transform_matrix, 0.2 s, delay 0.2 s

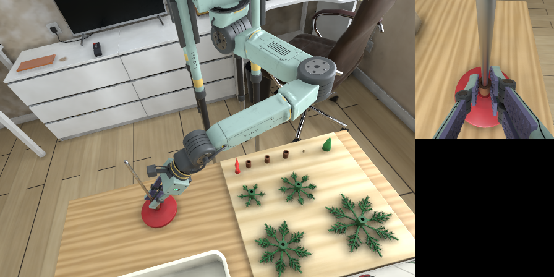R 650 -398 71, 0 -71 -71, -100 0 0, 16. Camera 1044 -230 718, -66 5 -75, 25 96 -15
matrix: 0.000 -1.000 0.003 0.650 -0.705 -0.002 -0.709 -0.398 0.709 -0.002 -0.705 0.071; gripper: 0.016

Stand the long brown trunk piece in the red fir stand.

matrix: 0.000 -1.000 0.004 0.651 -0.706 -0.002 -0.708 -0.397 0.708 -0.003 -0.706 0.070; gripper: 0.032
